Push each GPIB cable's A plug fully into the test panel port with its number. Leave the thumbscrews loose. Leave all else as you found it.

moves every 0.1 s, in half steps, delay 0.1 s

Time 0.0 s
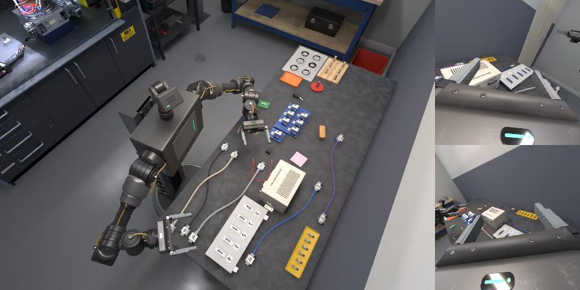C559 R477738301598507521521503402110e378787289 L547763411513507401401499487110e540786536

hold
B498500503
B493500511
B486500522
R498498503 L497498505 B479499533
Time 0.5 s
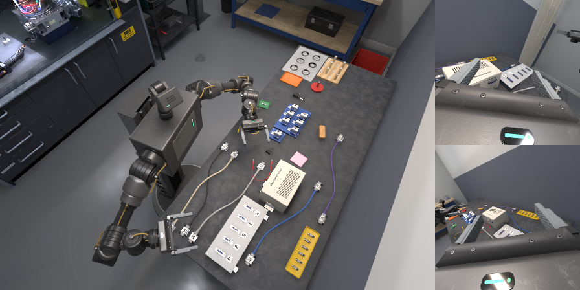C559 R478738303597507523523503403110e379787289 L546764414515507401401498485110e538786538

B473499544
R498498503 B467498553
R499498502 B462498561
R499500502 B457497569
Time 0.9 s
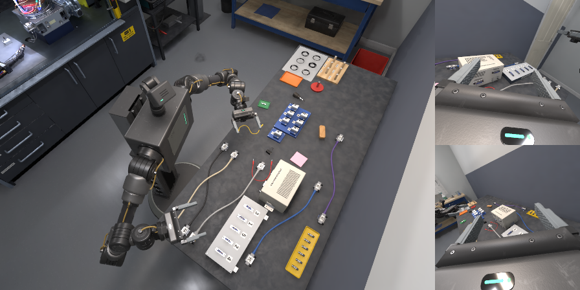C559 R484738315593507536536503407110e386787288 L536764435528507404404499472110e515786554

L496498502 B454497573
R499500502 B450496578
B449496580
B449496581
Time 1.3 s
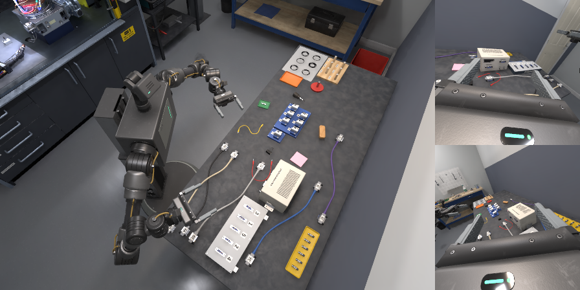C559 R490738338583507556556503417110e400787289 L514764465549507413413499451110e468786576

B448496580
B450496578
B453497575
B456497570
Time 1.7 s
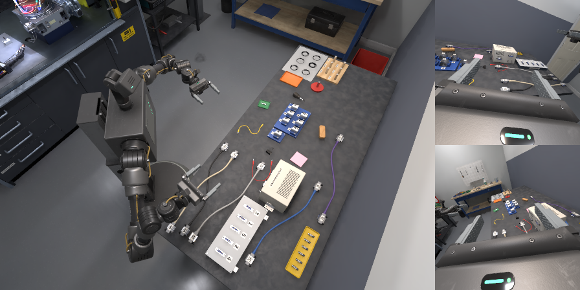C559 R490738361567507573573503432110e414787293 L483763491568507427427499432110e412786588

B459497564
B464498556
R499500497 B470498546
B477499536
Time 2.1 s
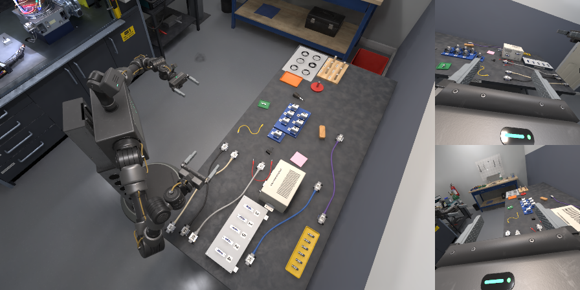C559 R486738379553507584584503446110e425787298 L456763505580507440440499420110e367786588

L506502499 B483499527
B491499515
R501500498 L506500499 B497499506
B500499496
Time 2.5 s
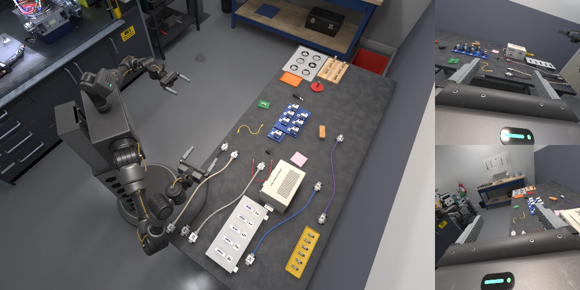C559 R484738384548507588588503452110e429787301 L446763508584507445445499416110e348786585

R503502499 L503502499 B502499488
B503499480
B503499472
R499500497 L501500498 B504499464
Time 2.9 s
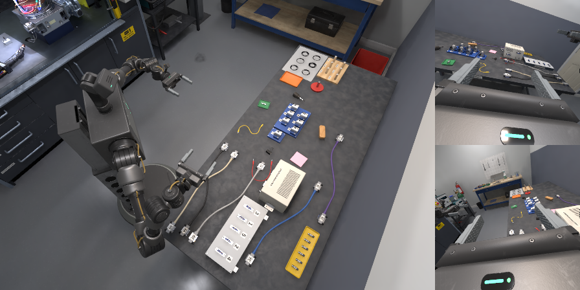C559 R483738379551507585586503448110e425787299 L450763505581507442442499419110e353787585

B505499455
B505499449
B505499444
B506499438
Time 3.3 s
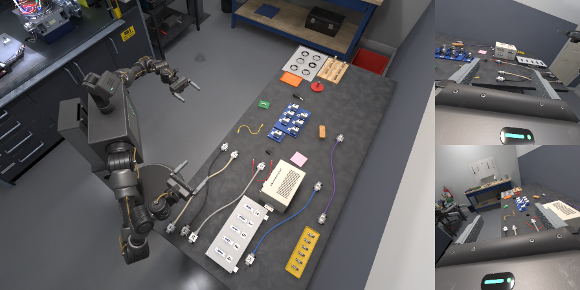C559 R476738362563507578578503437110e409787292 L462764491572507431431499427110e375787585

R498498499 B507499432
L501500498 B508499428
B508499424
L501500498 B508499420
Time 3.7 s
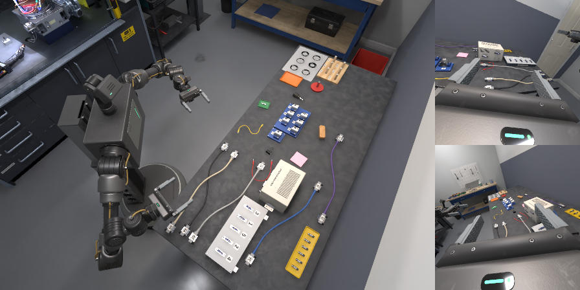C559 R462738340577507563563503423110e383787285 L474763469557507418418499443110e407787578

R498500499 B508499417
B508498415
B508498413
B508498414
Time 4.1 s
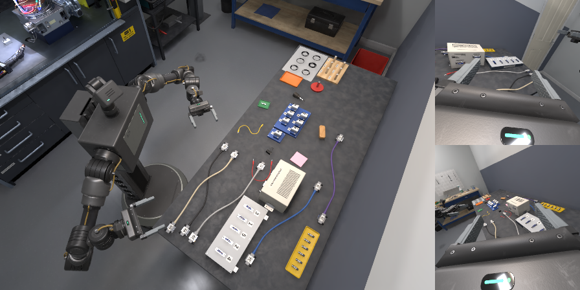C559 R439738317590507543543503410110e350787283 L483763439535507407406499465110e444787562

B508498415
B508498417
B508498418
B508498421
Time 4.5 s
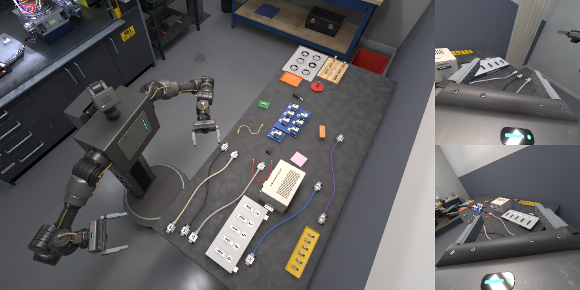C559 R411738300598507519519503402110e316787289 L484763408511507401401499489110e477787536

B507498424
B506498430
B506498434
B505498438
